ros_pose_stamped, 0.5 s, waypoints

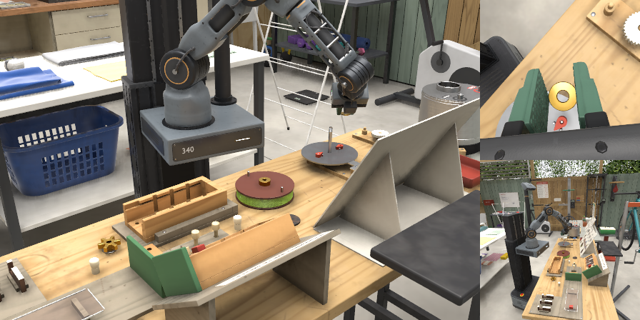R 290 400 136, -62 34 -71, 46 89 2, 27. Base. Camera 1476 -487 630, -83 38 -41, 43 90 -2
pose: {position: {x: 0.2903, y: 0.3998, z: 0.1360}, orientation: {x: -0.214, y: -0.899, z: -0.099, w: 0.369}}
gripper: {position: 0.0268}
base: {forward: 0.0000, left: 0.0000, turn_left: 0.000}

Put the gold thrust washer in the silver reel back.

pose: {position: {x: 0.3321, y: 0.3259, z: 0.1413}, orientation: {x: -0.255, y: -0.888, z: -0.112, w: 0.367}}
gripper: {position: 0.0005}
base: {forward: 0.0001, left: 0.0000, turn_left: 0.000}
